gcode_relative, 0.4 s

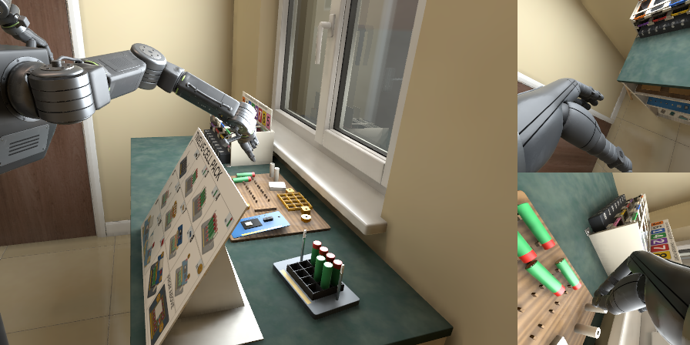R 603 -432 94, 26 -39 -89, 83 56 0, 0, tips 12 33 105, 14 42 105, 5 37 58, -9 34 52, -18 33 47. L 447 229 347, 0 0 -100, -100 0 0, 81, tips 13 10 103, 18 -89 104, 3 -90 105, -11 -90 102, -24 -88 86. Base. Camera -478 -746 500, 90 24 -38, 28 -96 6

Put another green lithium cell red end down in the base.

T1 G91 G1 X-0.7 Y2.0 Z-1.3 A1.4 B-0.7 C-7.8 S15.6
T1 M100 (thumb) -0.2 -15.6 -0.1
T1 M100 (index) -2.1 16.5 0.4
T1 M100 (middle) 0.0 -0.1 3.7
T1 M100 (ring) 0.2 -0.3 2.2
T1 M100 (little) -0.3 0.1 0.9
